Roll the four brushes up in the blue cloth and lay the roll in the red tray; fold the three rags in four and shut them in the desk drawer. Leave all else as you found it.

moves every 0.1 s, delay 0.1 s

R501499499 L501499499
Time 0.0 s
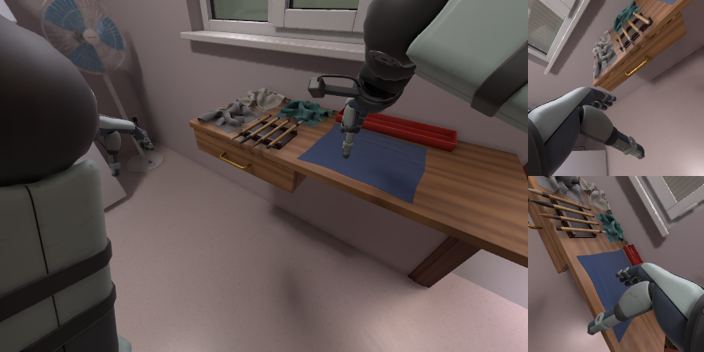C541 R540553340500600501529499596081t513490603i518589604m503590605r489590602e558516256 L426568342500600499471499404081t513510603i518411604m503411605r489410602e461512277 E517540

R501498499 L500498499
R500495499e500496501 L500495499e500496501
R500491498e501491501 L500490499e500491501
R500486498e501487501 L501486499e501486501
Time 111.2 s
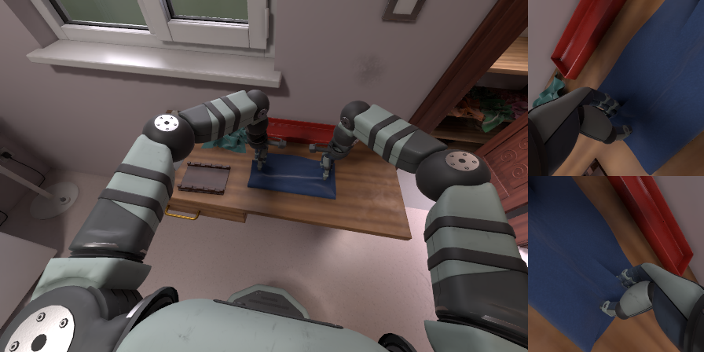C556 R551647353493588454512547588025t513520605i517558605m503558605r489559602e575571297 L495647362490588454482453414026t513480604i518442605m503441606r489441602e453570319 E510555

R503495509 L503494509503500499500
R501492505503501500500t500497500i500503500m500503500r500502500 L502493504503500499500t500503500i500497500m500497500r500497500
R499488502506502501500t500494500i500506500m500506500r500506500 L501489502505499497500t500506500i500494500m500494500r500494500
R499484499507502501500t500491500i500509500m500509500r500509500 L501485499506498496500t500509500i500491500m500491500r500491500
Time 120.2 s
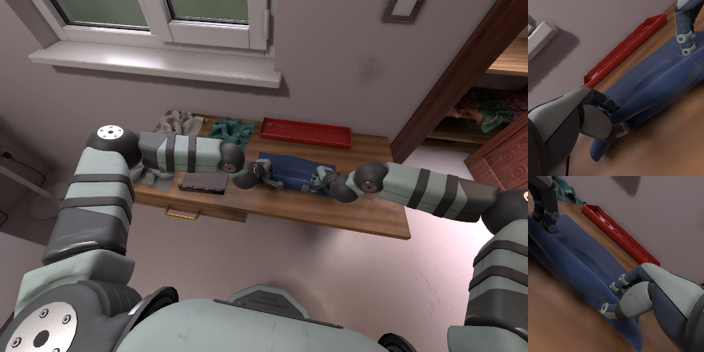C555 R541647345481598512518491598019t513516604i517542605m503553607r489563602e601577283 L503648350522597505483509402018t514474603i517447604m503439605r489443602e426575317 E510555

Rt500509499i500498499m500492498 Li500501500
Ri500497499m500493498 Lt500497500m500504500
Lt500496499i500502500m500503500
Rt500509498i499495498m500496499r500499500 Lt500495498i500503499m500502500
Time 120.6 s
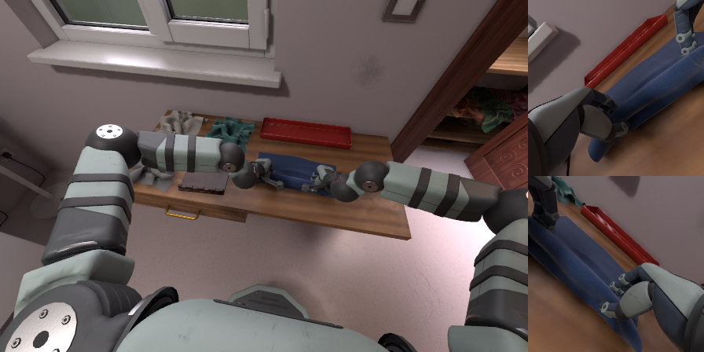C555 R541646345481598512517491598013t513518605i518543605m503545605r489563602e601576282 L503648350522597505483509402013t513473603i517448604m503446604r489443602e426575317 E510555

Rt500511498i499493498m500497499 Lt500494498i500504499m500503500
R500500500t500512498i499492498m500496499 L500500500t501493498i500505499r500501500
Rt500513497i499491497r500499500 Lt501492498
Rt500515497i499490496m501495498 Lt501491497i500506498m500503499
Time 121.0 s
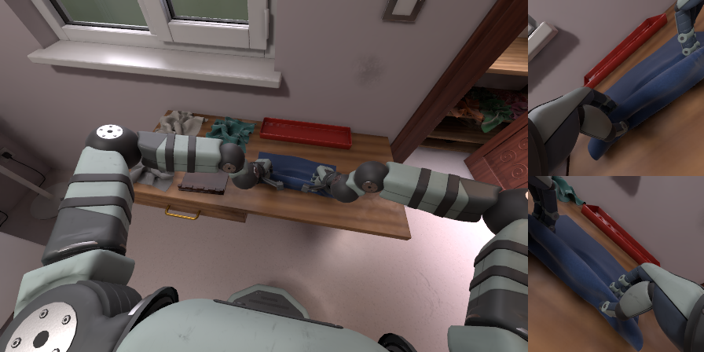C555 R541647344481598512518492598012t513519604i517543606m503543605r489562602e601576282 L503648350522597505483509402011t513472603i517449605m503447605r489444602e426575317 E510555

R500500499t500517496i499489495m501494497r500498500 L500500499t501489497i500507498m500504499r500501500
Ri500488495 Lt501488497
R500499500t501519495m500493497r500498500 Lt501487496i500508498m501505499r500502500
Rt501520495i499487495r500498500 Lt501485495i500509497m501506498
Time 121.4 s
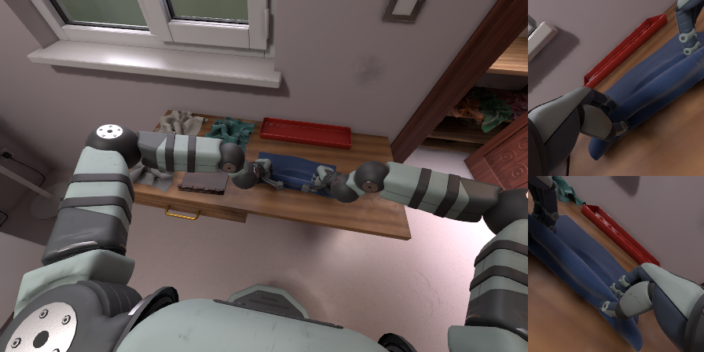C555 R541647344481598512518492598011t513519605i517543606m503543605r490561602e601576282 L503648349522597505483509402011t513472603i517449605m503448605r489445602e426575316 E510555

Rt500521494r500498500 L500500500t502484494i500510497r500502500
R499500499t500524493i496485493m502492496r500498500 Lt502482493i499510496m500507497r500502500
Rt501525492i498485493r500498500 Lt502481493i499511496
Rt501526492i498484493m501491496r500498500 Lt502480492r500502499
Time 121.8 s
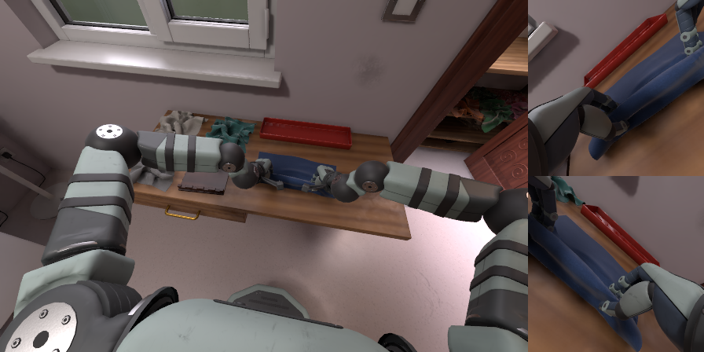C555 R541646344481598512518491598010t514519605i518542606m503542606r490558602e601576282 L503648350522597505483509402010t513472604i518450605m504448605r489447602e426574316 E510555

R499500499t501528491r500497500 Lt503479491i500512495m500508497r500503499
Ri497483492 Lt503478491i499513495
R499504498499500500500t501523493i499489495m502495497r500501500 L499504498499500500500t502483494i499508497m500505498r501500500
R499510496498500500500t499509498i501507501m501509500r500506500 L498508496498500501500t501499499i500496500m500495500r500492501
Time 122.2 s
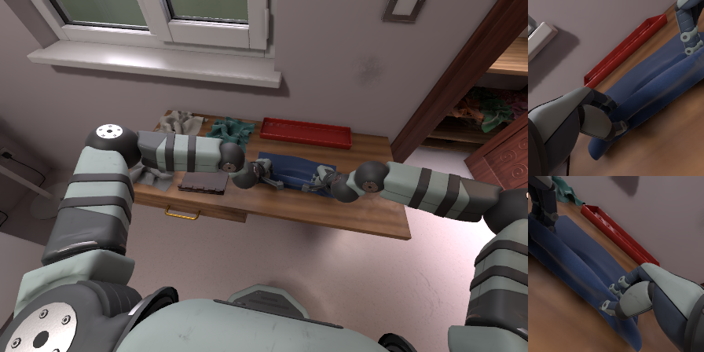C555 R541646344481597512518491598010t514519605i517542605m501541606r489556602e601576282 L503648349522597505483509402010t512471604i518450605m503448605r489447602e426574316 E510555

R499511495498499500500t498495500i500522501m501523501r500509500 L498510496t501514501i501484501m500486501r500486501
R500510497498499499500t498490500i499522500m501521500r500511500 L499509498499500502500t501519501i500483500m500485500r500486500
R501509499t498487500i499520498m502522500r500508500 L499506501t500519501i500484500m501487500
Rt499493500i499514498m501522500r500505500 L500502501499500501500t500511500i500493500m501494500
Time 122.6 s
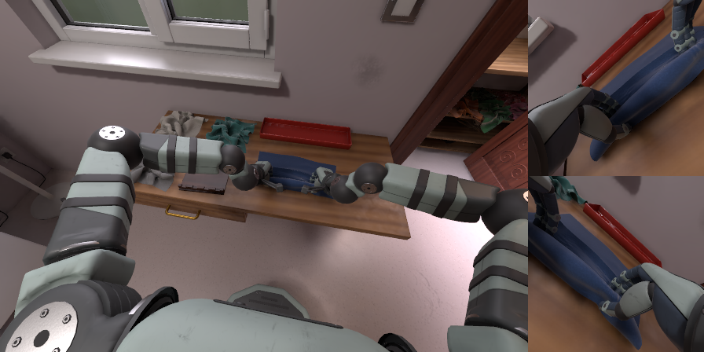C555 R541648344481598511517493598027t513516605i518558606m503553604r489566602e601577283 L502650349521598503483507402032t513481604i518437605m503436606r490435602e426576317 E510555

R500507498498500500500t500498500i499510498m501521501 Lt499509500i500499500m500499500
R500507498i500502500m501518501r500499500 Lt499508500
Ri500497501r500496501 L500503498t499508500
R500507499498500500500t500499500i501497501m500513502r501494501 L500503498500500501500t499507500
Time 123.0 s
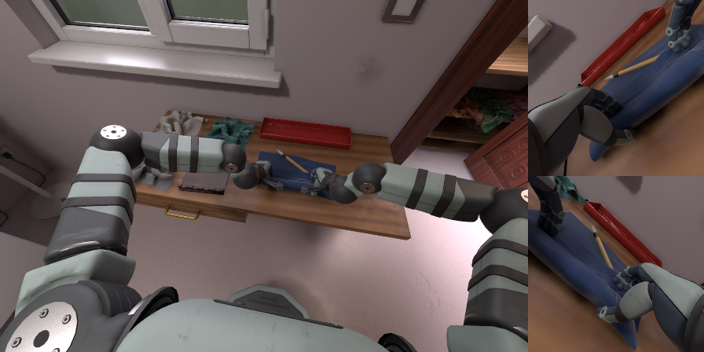C555 R541648344482598510517493598047t512510605i517572604m504567602r489575602e600577283 L502650349520598502483506402044t513488604i518431605m503431605r490431602e427575317 E510555

Rt500496500i500502501m500515502r501496501 Lt499511500i500497500m500497500r500496500
R501508498497500500500t500493500i500507500m499517501r501500501 L500504498t499515499i500493500m500493500r500493500
Rt500490500i500510500m499521500r502503501 L499504498500501501500t499519498i500490500m500490500r500490500
Rt500489500i500510500m499525499r502506500 L499505498t499521497i500489500m500489500r500489500
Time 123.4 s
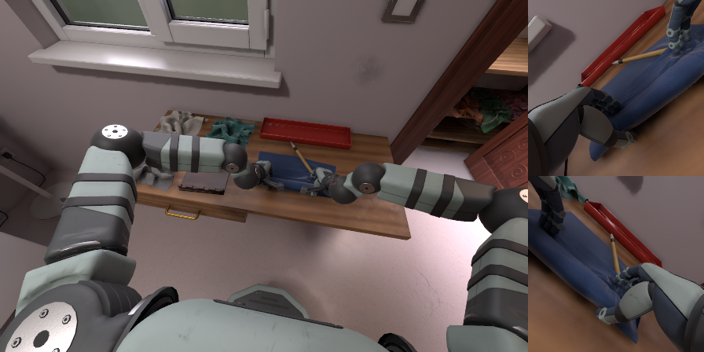C555 R541649344483598510517493598055t512506605i517573606m506575603r489578602e600577284 L502650349519598503483506402053t513494604i518428605m503428605r490428602e427575318 E510555

R501509500498500500500t500489499i500508500m498526497r502506500 Lt499519496i500492500m500491500r500491500
Ri500506499m497523496r502504501 L500505498t499513497m500495500r500495500
R501508500497500499500m496518497 L500504499500500501500t499500500m500497500
R501508500i500502500m494512498r502493503 L500504499t500491503m500497500
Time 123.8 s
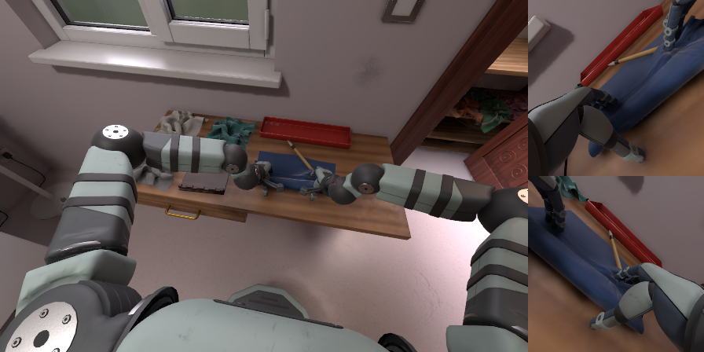C555 R541649344483598511517492598081t512494604i518584605m507593603r489595600e600577284 L502651349518598503482506402081t512516601i518417605m503418605r490416602e428575318 E510555

Rm493507498r503489504 Lt500489503
Rm492503499 Lt501490503m500498501
Rm494501499r504486505 Lt501489503
Rm493498500r503484505 Lt501489503
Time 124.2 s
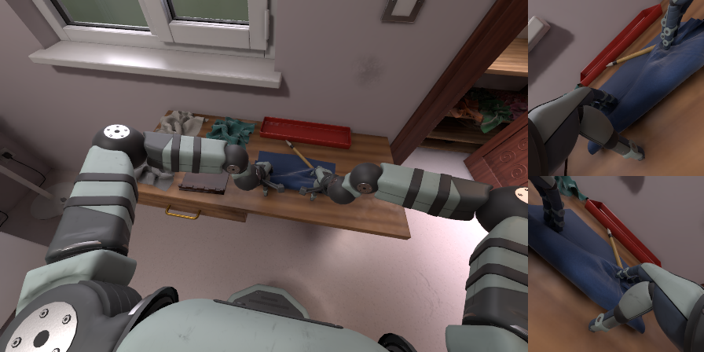C555 R541649345485598511517492598081t512492604i518587605m506598603r489598599e600577285 L502651349518598502482505402081t512512603i518417605m504416605r490416602e428575318 E510555

R500508499m494496501r503482505 Lt501488503
Rm495495501r502481505 Lt501488503
Rm496495501r501480504 Lt500488502
Rm497496501r500480504 Lt500488502
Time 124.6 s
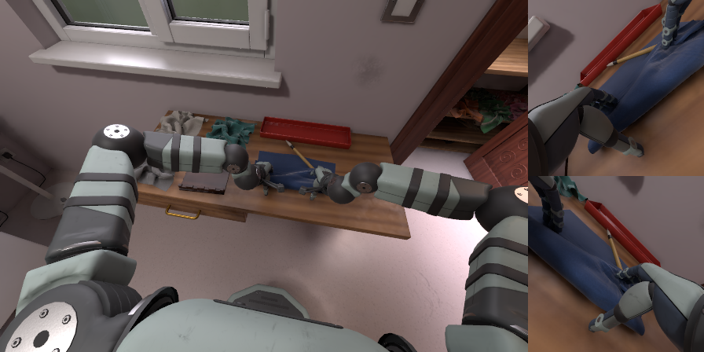C555 R541649345485598512517491598081t512492604i518586605m502594604r491594600e599577285 L502651349518598502482505402080t513509604i518417605m504416605r490416602e428575318 E510555

Rm497496500 Lt500488502m499500500
Rm498496500r500481503 Lt500488502
Rr499481503
Rm498497500r499481503 Lt500488502
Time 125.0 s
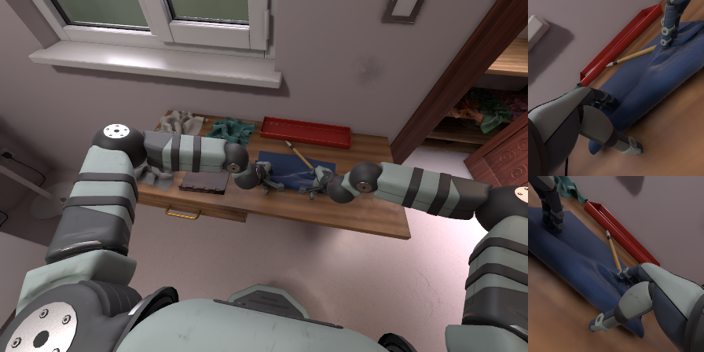C555 R541649345485598512517490598081t512492604i518586605m502589605r491590601e599577285 L502651349518598501482505402078t513507604i518417605m503416605r490416602e428575318 E510555

hold
hold
Rr498482503
Rm499498500 Lm500501500
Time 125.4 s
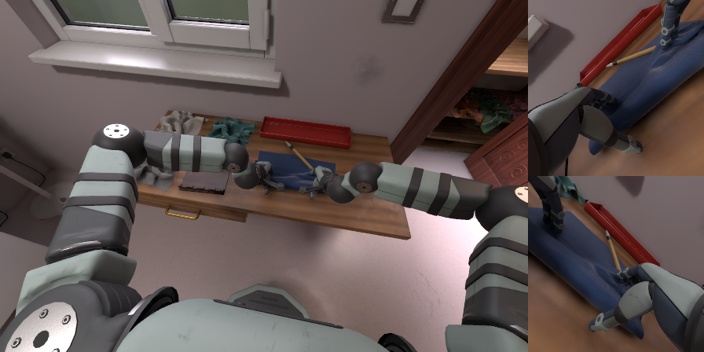C555 R541648345485598512516490598081t512492604i518586605m502587605r492588601e600577285 L502651349518598501482504402076t513505605i518417605m503416605r490416602e428575318 E510555

Rr498482503
Rm499499501r497482503
Rr497482503
hold
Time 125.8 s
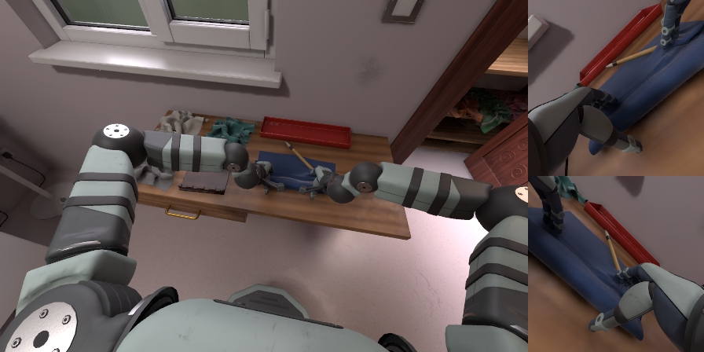C555 R541648345485598512516490598081t512492604i518586605m502586605r491587602e600577285 L502651349518598501482504402075t513504605i518417605m503416605r490416602e428575318 E510555

hold
Rr497482503
Rm500500499
Lt500491501m501500500
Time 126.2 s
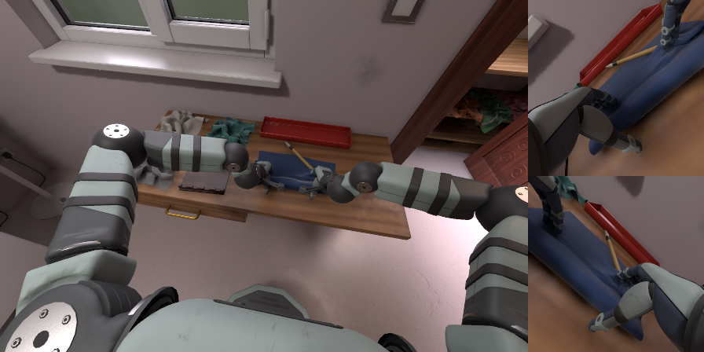C555 R541648345485598512516490598081t512492604i518586605m502586606r491587602e600577285 L502651349518598501482504402075t513504605i518417605m503416605r490416602e428575318 E510555

Rm501501499r497482503
Rm501501500
hold
hold
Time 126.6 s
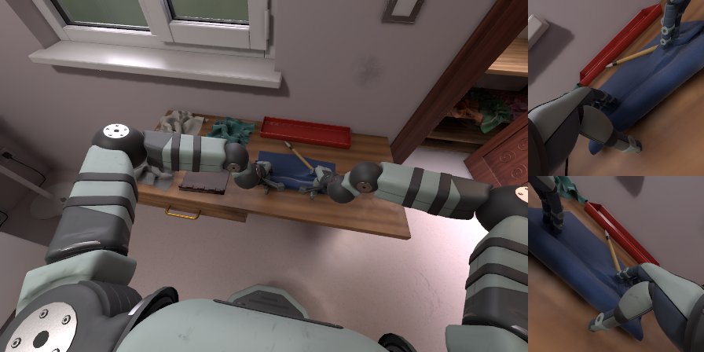C555 R541648345485598512516490598081t512492604i518586605m503586605r490587602e600577285 L502651349518598501482504402075t513504605i518417605m504416605r490416602e428575318 E510555

R502510495 L500504500t500492501m499500500
R502508495 L500502500
R501505496 L500499500
R501502496r498484502 L500495500
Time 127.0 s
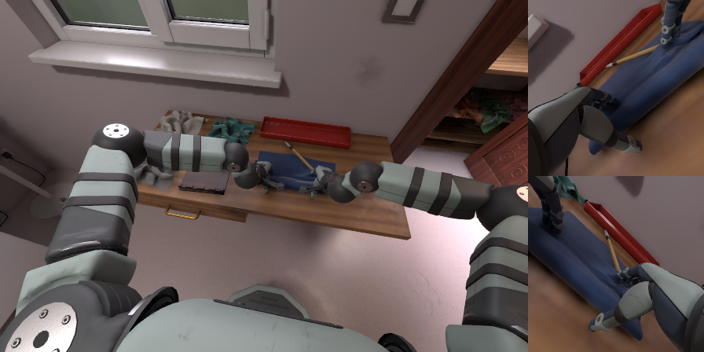C555 R541648345485598512516491598081t512492604i518586605m503586605r489585603e600576284 L502650349517598501482504402075t513504605i518417605m503416605r490416602e428575318 E510555

R501499495 L501491500t500495501
R501496496r499490501 L501487499t500504500
R501491497r499494501 L501484498t500507499
R500487498r499501500 L499483498t500507499
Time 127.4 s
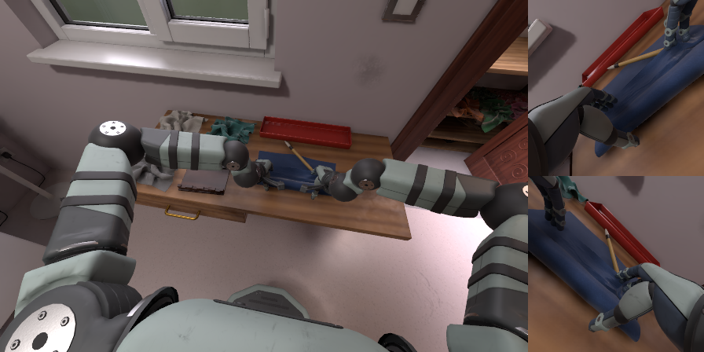C555 R541646343485598510516493598081t512492604i518586605m503586605r488575604e599574283 L502648348517598502482505402068t513497606i518417605m503416605r490416602e428572317 E510555

R502486498r501511499 L497484499501500500500
R505487497499501501500r502513498 L493486499
R513489495r502511498e511498490 L486488499501500499500e483498495
R521491492499500501500 L477489499e475499493
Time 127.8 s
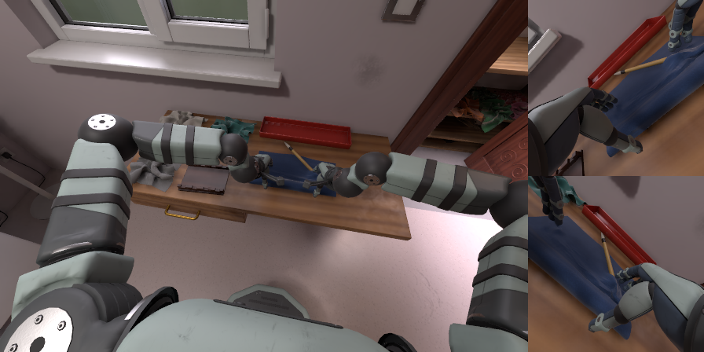C555 R542642343484598508517495598081t512492604i518586605m503586605r488579604e600571282 L501641348518598503482506402076t513505605i518417605m503416605r490416602e426568316 E510555

R529492489498500500500r501503499 L468491499501499500500e468500488
R532492488 L466492499
R521496491499500500500 L478495499501500500500
L492498499
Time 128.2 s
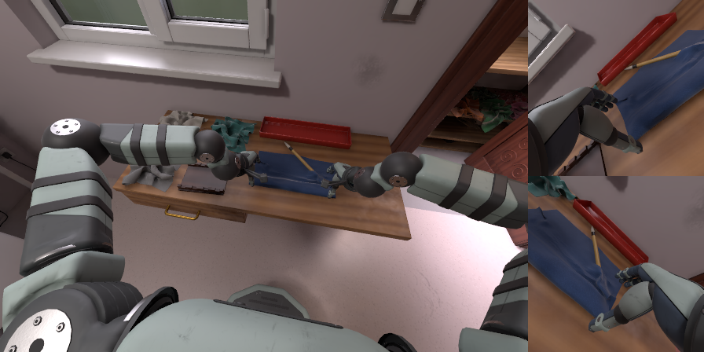C555 R553638339483598506518497598081t512492604i518586605m503586605r490587602e609570273 L489637348518598504483507402076t513505605i518417605m503416605r490416602e413567311 E510555

hold
L500501500
hold
hold
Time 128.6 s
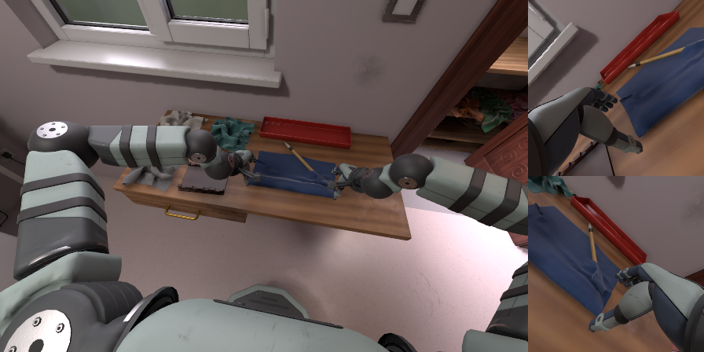C555 R555638338483598505517498598081t512492604i518586605m503586605r490587602e610570271 L487636348518598505483508402076t513505605i518417605m503416605r490416602e411567310 E510555

hold
R500499499
hold
hold
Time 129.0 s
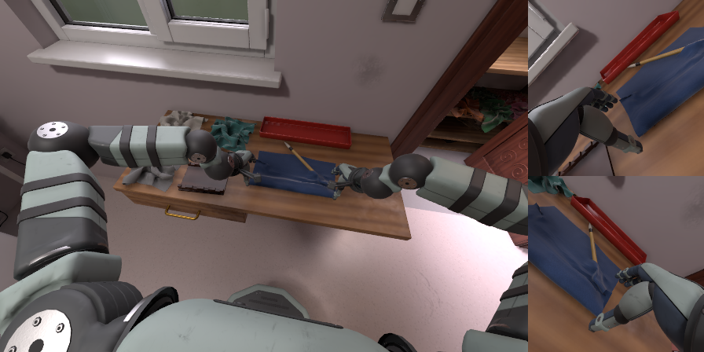C555 R555638338483598505517498598081t512492604i518586605m503586605r490587602e610570272 L487636348518598505483508402076t513505605i518417605m503416605r490416602e411567310 E510555

hold
R510496492501498499500t500504501m500498500r500499500 L504499501498500501500t500499500i500502500m500502500r500502500
R520492485502496498500t500508501i500496500m500495500r500496500 L509499503496500503500t500495500i500505500m500505500r500505500
R525492482502495497500m500495500r500496500 L513499504495500504500t500492500i500508500m500508500r500508500
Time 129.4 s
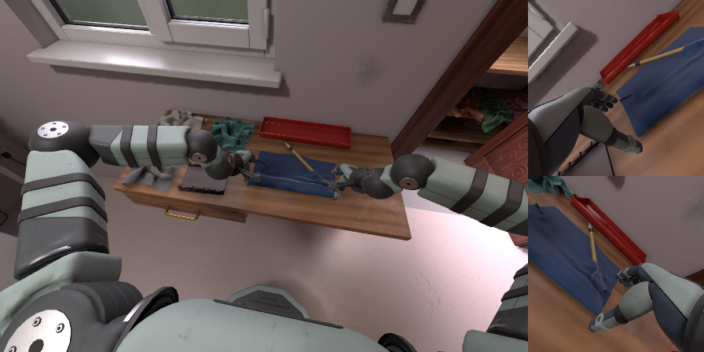C555 R556637338483598505517498598081t512493604i518586605m503586605r490587602e612570270 L487637348518598504483507402076t513505605i518417605m503416605r490416602e412567310 E510555

R524493481502494497500t500504500i500496500m500495500r500496500 L515499503495500504500t500490500i500510500m500510500r500510500
R521494482502494497500t500499500i500498500m500499500r500495500 L515499503495500503500t500495500i500505500m500505500r500505500
R518495482502494497500t500506500i500497500m500498500 L515499504495500503500t500497500i500504500m500505500r500505500
R516496482502495497500t500501500i500499500r500499500 L516499504495500503500t500497500
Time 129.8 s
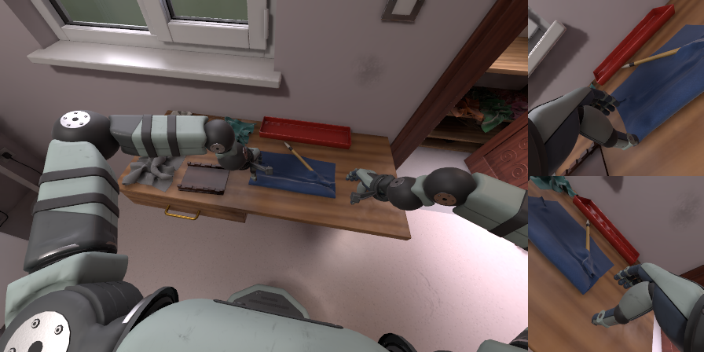C555 R567634330487599507508494599069t512500605i518581605m503580605r490581602e619569256 L493637350512599496483498402056t513495605i518427605m503426605r490426602e421565314 E510555

R514497482502495497500t500502500i500499500r500499500 L517499503495500504500t500495500i500503500m500502500r500502500
R512498483503494497500t500497500i500499500m500499500 L518500503495500504500t500501500i500501500
R510499482504494497500t500498500 L519501503494501504500t500501500
R508500482506495498500 L521503503494501504500t500500499
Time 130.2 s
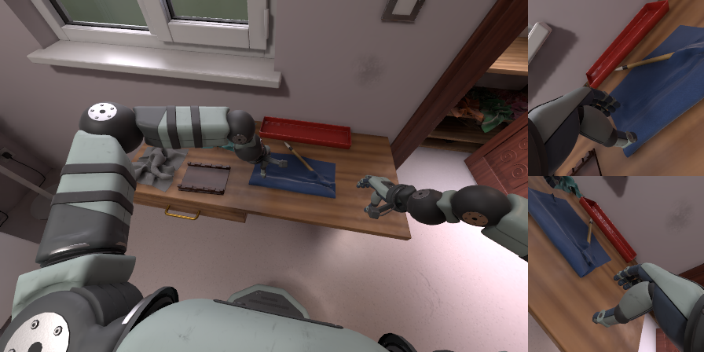C555 R573633324491599509501491600065t512502605i517579606m503579605r490580602e623571244 L499636352507599489483491402050t513492605i518430605m503429605r490429602e433563317 E510555

R507501482507495498500 L522505502494500504500t500499500
R507502481507494497500 L524507502494500504500
R505503481506494497500 L527508502495501504500
R503504482506494498500 L528509501495501504500
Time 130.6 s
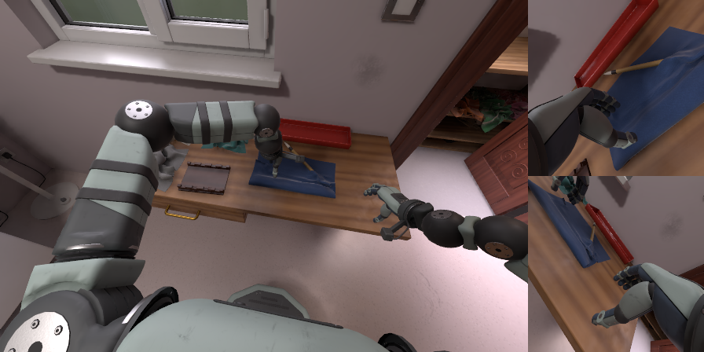C555 R577634316493598517492482598066t512500605i517579605m503579605r490579602e625575229 L508638353501598480483480403051t513493605i518430605m503429605r490429602e447563319 E510555

R501505483506495498500 L526509501495501504500
R500503489504497499500 L516506500
L505501499499500500500
R498499499 L498499500e501506501
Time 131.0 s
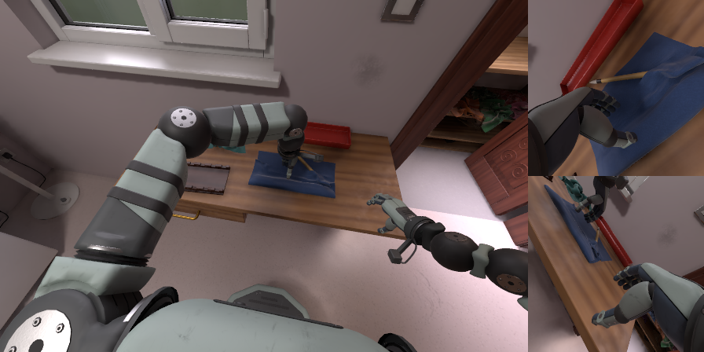C555 R578636310495597526484474595066t512500605i517579605m503579605r490579602e624577217 L520642354495596472483472406051t513493605i518430605m503429605r490429602e462565317 E510555

Le501505501
hold
L500500499i500499500
L500504499
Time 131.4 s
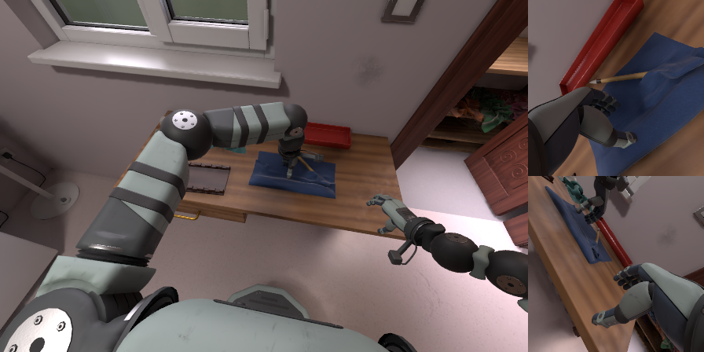C555 R578636309495597525483474595066t512500605i517579605m503579605r490579602e624577217 L520643354496596472483471406051t513493605i518430605m503429605r490429602e463567317 E510555

L498509500
L498511500501500501500
L498510500
L499506499
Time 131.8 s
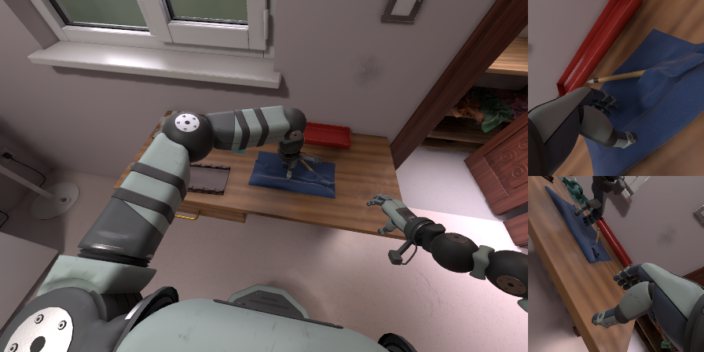C555 R578636309495597525483474595066t512500605i517579605m503579605r490579602e624577217 L520645354495596472483471406051t513493605i518429605m503429605r490429602e463568317 E510555

hold
hold
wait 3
L499500499
L499502499
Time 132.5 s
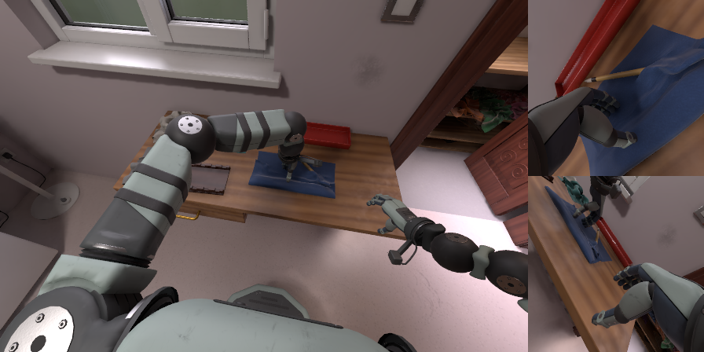C555 R578636309495597525483474595066t512500605i517579605m503579605r490579602e624577217 L520648354495596472484472405051t513493605i518429605m503429605r490429602e463569317 E510555

L499503500
L499503500500500499500
L499502499
L499499499500500500500
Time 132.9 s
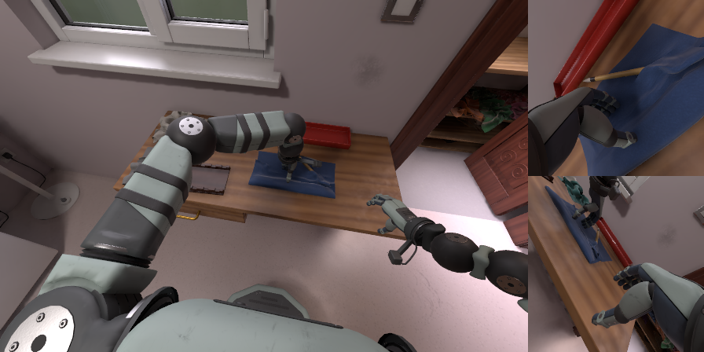C555 R578636309495597525483474595066t512500605i517579605m503579605r490579602e624577217 L520649354495596473483472405051t513493605i517430605m503429605r490429602e463570317 E510555

L499499499
hold
hold
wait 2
L498500497499500499500i500501500m500501500r500501500
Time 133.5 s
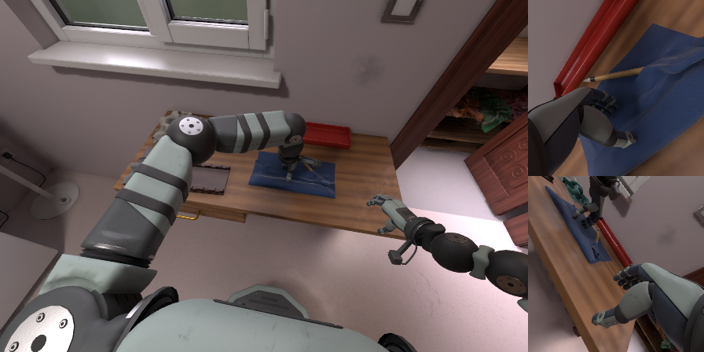C555 R578636309495597525483474595066t512500605i517579605m503579605r490579602e624577217 L520649354495596472484472405051t513493605i517429605m503429605r490429602e463570317 E510555

L498501496498500499500t500497500i500503500m500503500r500503500
L498501496497500500500t500496500r500503500
L498501496497500501500t500498500i500501500m500501500r500504500
L498501496497500501500t500489499i500507500m500504500r500506500
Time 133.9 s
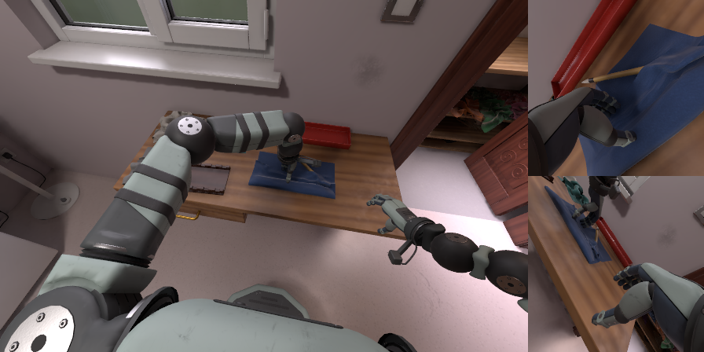C555 R578636309495597525483474595066t512500605i517579605m503579605r490579602e624577217 L520649353496595470483470406047t513490605i517431605m503431605r490431602e463570318 E510555

L498501495t500499500i500503500m500503500r500502500
L498501495497500500500t500497500i500503500m500504500r500502500
L498500496497500500500t500491498i500505499m500503499r500504500
L498500496497500501500t501479495i500511498m500506499r500505500
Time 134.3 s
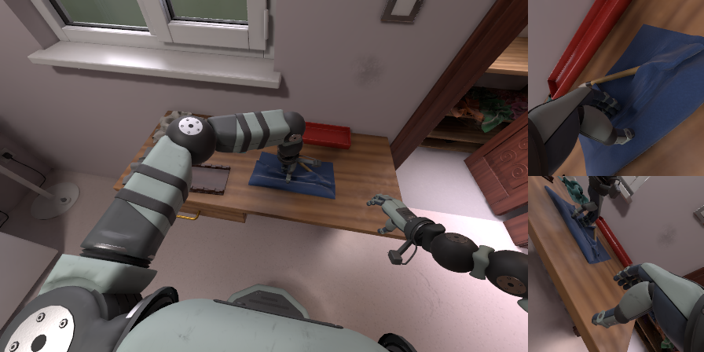C555 R578636309495597525483474595066t512500605i517579605m503579605r490579602e624577217 L520649352495594467484467407038t513486605i517436605m503435605r490435602e463570317 E510555

Lt502472491i500516496m500508498r500505500
L499499497498500500500i500514497m500508499r500505500
L498499496497500500500t501487496i500510498m500508499r500506500
L498499496497500500500t500497500i500505500r500506500
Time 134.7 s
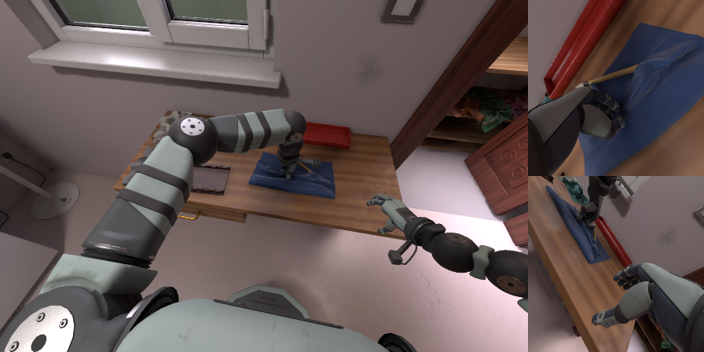C555 R578636309495597525483474595066t512500605i517579605m503579605r490579602e624577217 L519649351494593464484463408002t514461598i517450602m503443603r490441602e464570317 E510555

L498499497498500500500t500500501i500504499r500506500
L499498497500500500500t500503502i500504500m500501501r500505500
L499497497502500500500t499504502i500503500r500504500
L498497497504500499500t499506502i499500500m500499501r500501500
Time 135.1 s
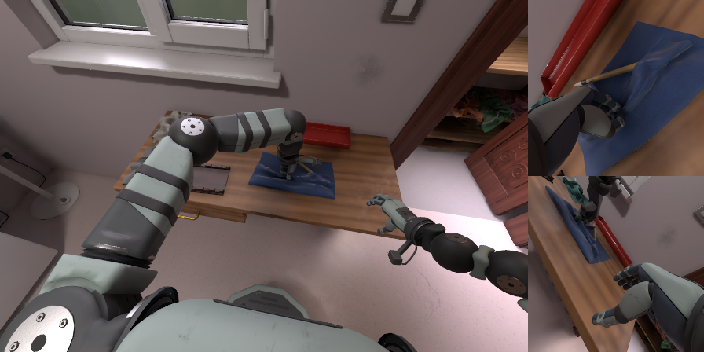C555 R578636309495597525483474595066t512500605i517579605m503579605r490579602e624577217 L519649349494592461484461409000t514463600i518451604m503448604r490449602e464570317 E510555

L498498497505500499500t499508503i500497501m500499501r500498500
L498498497506500499500t499509503i500495501r500496500
L498498497506500499500t500506502i500498501m500500501r500499500
L499498497506500499500t500501500r500502500
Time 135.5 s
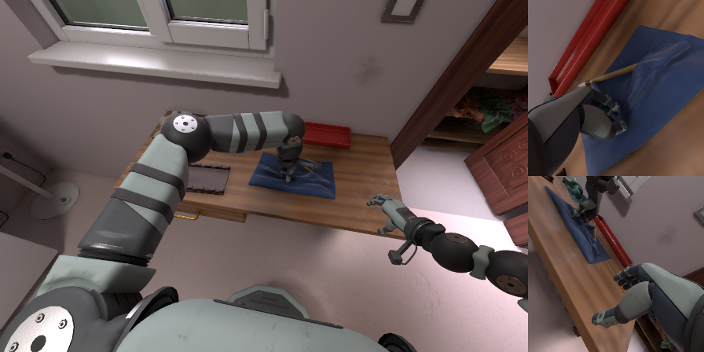C555 R578636309495597525483474595066t512500605i517579605m503579605r490579602e624577217 L519648349495595469483468407011t513471604i518448605m503447605r490447602e461569318 E510555

L499498497506500499500t501493498i500504499m500502499r500505500
L499498497505500499500t500498501i500502500m500503500r500503500
L498498497505500499500t500499501i500504500m500505500r500505500
L498498497506500499500t499500502r500506500
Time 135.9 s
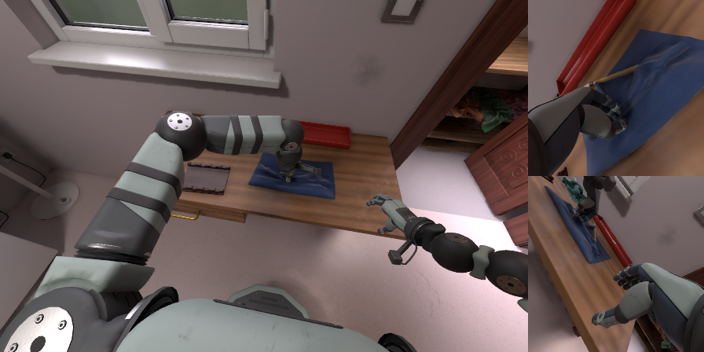C555 R578636309495597525483474595066t512500605i517579605m503579605r490579602e624577217 L519648348496597476483476404007t513469604i518450605m503449605r490451602e459568318 E510555

L499498497508500498500t500497500i500504500m500505500r500506500
L499498497509500498500t500495500i500504500m500505500r500506499
L499498497510500498500t500494500i500504500m500505500r500506499
Li500505500m500505500
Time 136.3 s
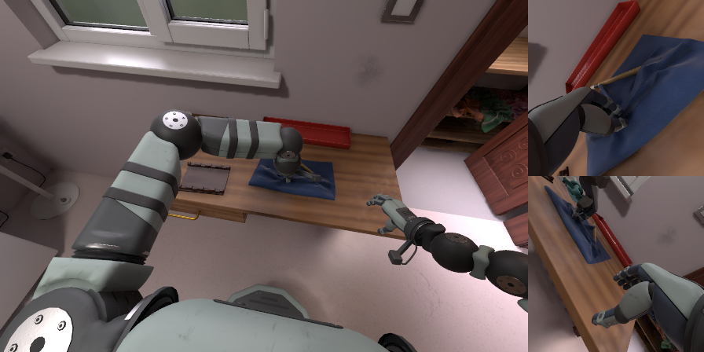C555 R578636309495597525483474595066t512500605i517579605m503579605r490579602e624577217 L519647348498599488483488402000t513467605i518455605m503456605r490459602e457568318 E510555

Lt500494500m500506500r500502500
L499499499501500500500t500493499i500507498
Lt501488496m501503498
Lt502475491i498515494m501508496
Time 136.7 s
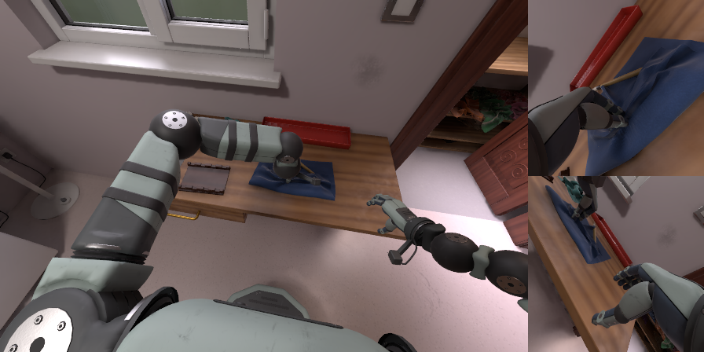C555 R578636309495597525483474595066t512500605i517579605m503579605r490579602e624577217 L519647347499600492483492402000t513466606i518456606m503459607r490462602e457568318 E510555

Lt503466484i497520491m501510494
Lt503465483i495521490m502511495
hold
hold
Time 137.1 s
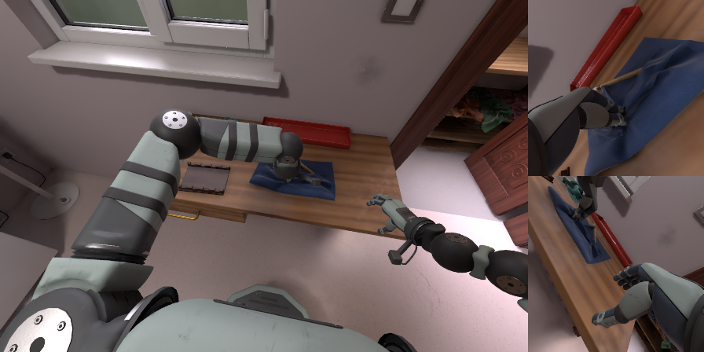C555 R578636309495597525483474595066t512500605i517579605m503579605r490579602e624577217 L519647347499600492483492402000t513464606i520455606m503461606r490462602e457567318 E510555

Lt504466483
hold
hold
hold
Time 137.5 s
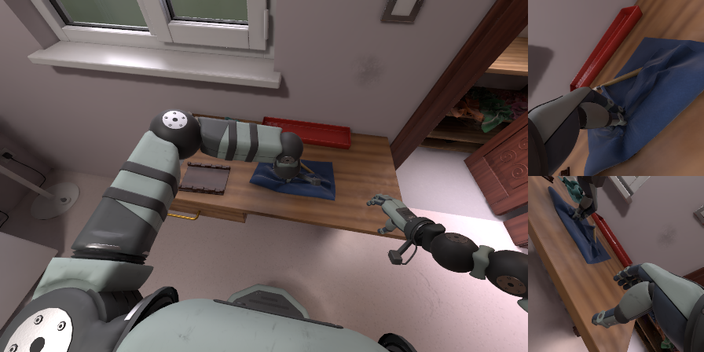C555 R578636309495597525483474595066t512500605i517579605m503579605r490579602e624577217 L519647347499600492483492402000t513464606i520455606m503462606r490462602e457567318 E510555

L498496498502500499500
L498492496504500499500
L498490494506500499500
L498490494506500499500
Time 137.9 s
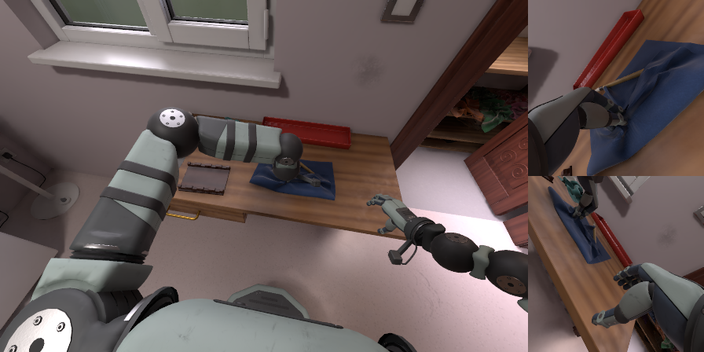C555 R578636309495597525483474595066t512500605i517579605m503579605r490579602e624577217 L519645347500600496483496402000t513464606i520455606m503462606r490462602e456566318 E510555

L498491495505500499500
L498491495505500499500
L498491495506500499500e504491498
L499491495505500499500e507488497
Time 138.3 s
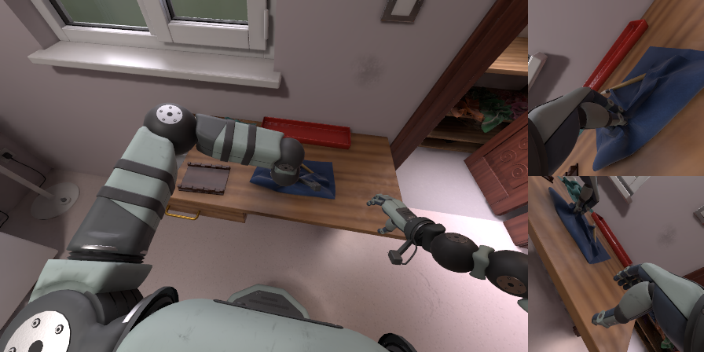C555 R578636309495597525483474595066t512500605i517579605m503579605r490579602e624577217 L518641345501600504483504402000t513464606i520455606m503462606r490462602e456564318 E510555

L499493497503500500500e504492498
hold
hold
L499500499
